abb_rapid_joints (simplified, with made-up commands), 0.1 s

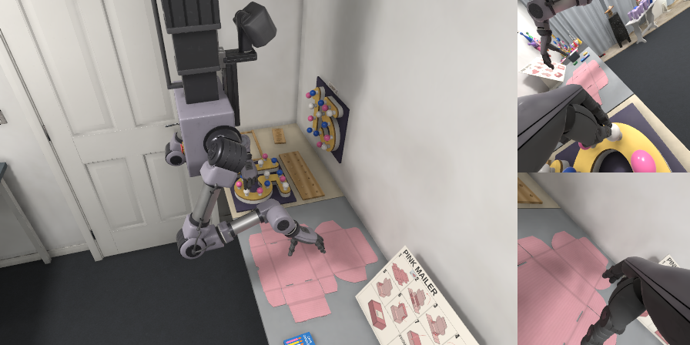R joints -33 8 138 0 -68 0, 295 -304 963, 1 -11 -99, 100 8 0, 96, tips 15 -12 123, 26 105 124, 5 106 125, -16 106 122, -40 102 103. L joints -34 8 134 43 -95 -80, 178 187 897, 0 0 -100, 0 100 0, 0, tips 15 -42 124, 21 -52 125, 5 -48 124, -11 -41 62, -27 -38 56. Torso joints 583. Base. Camera -88 -1136 2082, 19 75 -63, 97 -26 -2
T_ROB_R: MoveAbsJ [-32.8,8.0,138.0,0.2,-68.1,0.0], v10, fine, tool0;
T_ROB_R: g_MoveTo 96.0;
T_ROB_R: Set_thumb [15.0,-12.1,123.1];
T_ROB_R: Set_index [25.9,105.4,124.4];
T_ROB_R: Set_middle [5.0,106.3,125.3];
T_ROB_R: Set_ring [-16.1,106.2,121.7];
T_ROB_R: Set_little [-39.7,102.0,103.2];
T_ROB_L: MoveAbsJ [-34.1,7.6,134.3,43.5,-94.8,-80.0], v10, fine, tool0;
T_ROB_L: g_MoveTo 0.0;
T_ROB_L: Set_thumb [14.9,-41.8,123.7];
T_ROB_L: Set_index [20.8,-51.6,125.5];
T_ROB_L: Set_middle [5.0,-48.1,124.1];
T_ROB_L: Set_ring [-11.5,-41.1,61.9];
T_ROB_L: Set_little [-27.2,-38.1,56.4];
Set_torso [582.6];
Set_base [0.0,0.0,0.0];

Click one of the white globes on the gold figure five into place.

T_ROB_R: MoveAbsJ [-32.7,8.3,138.1,0.3,-68.3,0.2], v20, fine, tool0;
T_ROB_R: Set_thumb [15.0,-12.0,123.1];
T_ROB_L: MoveAbsJ [-30.4,6.0,135.3,42.8,-99.2,-77.8], v150, fine, tool0;
T_ROB_L: Set_thumb [15.7,-49.5,121.7];
T_ROB_L: Set_index [20.8,-47.0,123.8];
T_ROB_L: Set_middle [5.0,-45.9,123.1];
T_ROB_L: Set_ring [-11.5,-41.0,62.0];
T_ROB_L: Set_little [-27.4,-37.8,56.0];
Set_base [0.1,0.1,0.0];
